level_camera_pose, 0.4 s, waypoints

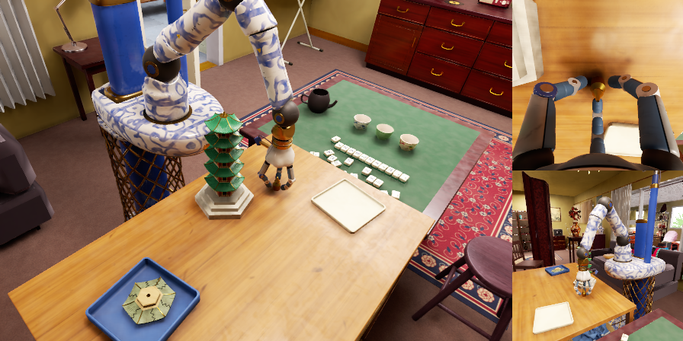R 106 729 811, 0 100 0, 95 0 31, 37, tips 0 -26 146, 23 13 146, -23 13 146. Base. Camera 757, 3 64 76, 100 -5 0
R526682453500600500595500531037t500500500i500500500m500500500 B500500500

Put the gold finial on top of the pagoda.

R526684453500600500595500531035t500502500i498499500m501499500
